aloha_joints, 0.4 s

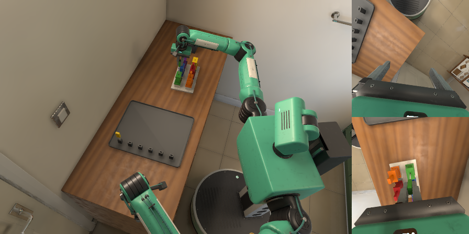R joints 87 102 -72 98 -88 105 -75, 361 -693 1027, 0 -1 -100, 94 -34 0, 11. L joints 109 29 -92 87 106 -97 59, 617 117 1092, 0 0 -100, 0 100 0, 110. Torso joints 572. Base. Camera 558 349 2052, -11 -54 -84, -99 11 6
[1.903, 0.500, -1.613, 1.524, 1.857, -1.700, 1.037, 1.00, 1.516, 1.786, -1.254, 1.707, -1.530, 1.830, -1.301, 0.10, 0.572, 0.000, 0.000, 0.000]

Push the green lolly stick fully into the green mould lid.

[1.903, 0.500, -1.613, 1.525, 1.857, -1.700, 1.037, 1.00, 1.500, 1.793, -1.273, 1.716, -1.535, 1.799, -1.301, 0.00, 0.572, 0.000, 0.000, 0.000]
